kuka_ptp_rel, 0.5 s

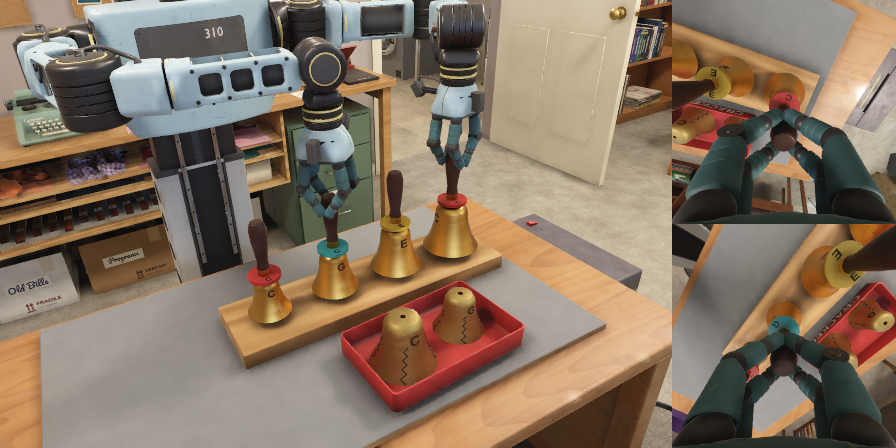R joints 90 -3 -89 76 -90 91 -142, 430 100 217, 0 0 -100, 75 66 0, 0, tips 19 -7 132, 19 7 132, -19 7 132, -19 -7 132. L joints 83 77 -78 111 -90 95 142, 429 350 235, 0 0 -100, -30 95 0, 0, tips 19 6 131, 19 -8 132, -19 -7 132, -19 8 132. Torso joints 707. Base. Camera 1104 -212 599, -79 37 -49, 46 88 -6

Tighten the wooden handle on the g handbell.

R: PTP_REL {A1 -0.58, A2 -0.38, A3 0.53, A4 -0.66, A5 -0.39, A6 0.69, A7 59.13}
R: GRIP(0.1)
R: SET_thumb({thumb_x -0.9, thumb_y 12.0, thumb_z -6.8})
R: SET_index({index_x 0.0, index_y -16.4, index_z -10.7})
R: SET_middle({middle_x 0.0, middle_y -16.9, middle_z -10.7})
R: SET_ring({ring_x 0.0, ring_y 16.7, ring_z -10.8})
L: PTP_REL {A1 0.89, A2 0.09, A3 -1.04, A4 0.25, A5 0.07, A6 -0.35, A7 -59.24}
L: GRIP(0.4)
L: SET_thumb({thumb_x 0.3, thumb_y -14.7, thumb_z -5.8})
L: SET_index({index_x 0.0, index_y 20.9, index_z -11.4})
L: SET_middle({middle_x 0.0, middle_y 19.9, middle_z -10.9})
L: SET_ring({ring_x 0.0, ring_y -21.1, ring_z -11.4})
